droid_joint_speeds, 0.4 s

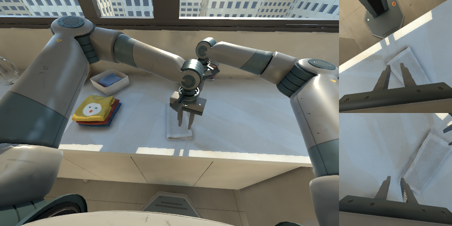R joints 93 22 -89 83 93 -90 33, 678 -86 90, 1 4 -100, -47 88 3, 36. L joints 105 13 -101 117 99 -75 83, 460 -34 86, 2 -4 -100, 32 95 -3, 36. Torso joints 667. Base. Head 6 48. Camera 135 7 521, 67 7 -74, 10 -99 0

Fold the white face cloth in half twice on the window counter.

[0.01, 0.09, 0.00, 0.16, 0.05, 0.04, -0.54, 0.70, -0.02, 0.24, 0.01, 0.17, -0.04, 0.03, -0.70, 0.70, 0.000, 0.000, 0.000, 0.000, 0.00, 0.00]
